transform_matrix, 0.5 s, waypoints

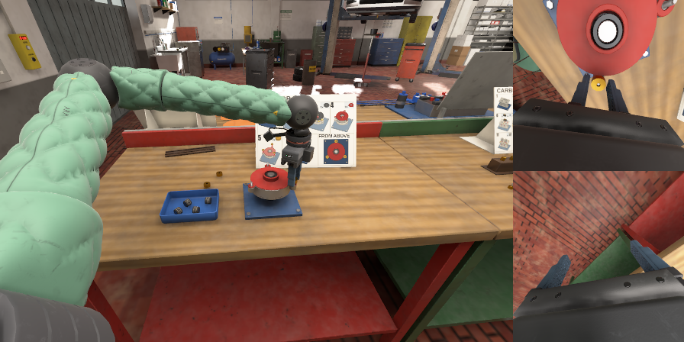R 660 -560 223, 0 0 -100, 0 100 0, 110. L 691 241 109, 0 0 -100, 100 2 0, 31. Head 31 32. Camera 138 44 504, 72 43 -54, 51 -86 -1
right matrix: -1.000 0.000 -0.002 0.660 0.000 1.000 0.001 -0.560 0.002 0.001 -1.000 0.223; gripper: 0.110
left matrix: -0.016 1.000 -0.001 0.691 1.000 0.016 -0.001 0.241 -0.001 -0.001 -1.000 0.109; gripper: 0.031
head: 0.536 0.560

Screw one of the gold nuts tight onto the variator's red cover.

right matrix: -1.000 0.000 -0.002 0.660 0.000 1.000 0.000 -0.560 0.002 0.000 -1.000 0.223
left matrix: 0.121 0.993 -0.003 0.692 0.993 -0.121 0.001 0.242 0.000 -0.003 -1.000 0.109; gripper: 0.000
head: 0.535 0.560
